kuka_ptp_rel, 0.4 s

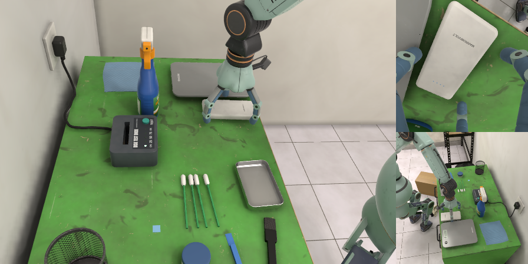R joints 86 44 97 14 38 -139, -8 -540 27, -4 -3 -100, 74 67 -5, 118, tips 0 -69 147, 57 33 147, -57 33 147. Torso joints 157. Camera 583 -224 554, -61 -41 -68, -63 77 9

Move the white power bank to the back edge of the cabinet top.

PTP_REL {A1 -0.14, A2 -1.32, A3 1.25, A4 -0.03, A5 -0.02, A6 0.18}
GRIP(116.3)
